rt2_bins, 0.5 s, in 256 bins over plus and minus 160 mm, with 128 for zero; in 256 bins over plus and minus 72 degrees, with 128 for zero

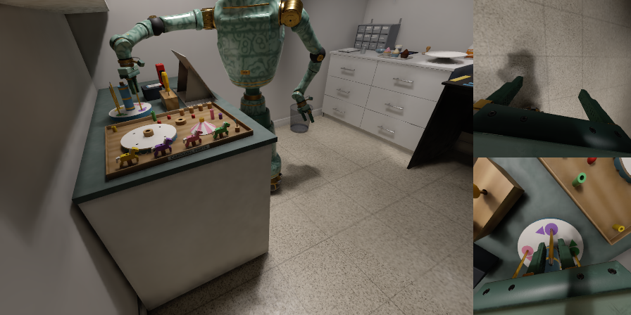R 570 -462 935, 0 0 -100, 97 25 0, 24. L -124 392 538, 8 46 -89, 84 45 31, 110. Base. Camera 1450 408 1233, -78 -30 -55, -32 94 -6

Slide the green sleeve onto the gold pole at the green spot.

0 125 127 173 127 128 126 199 128 128 128 128 128 128 0 128 128 128
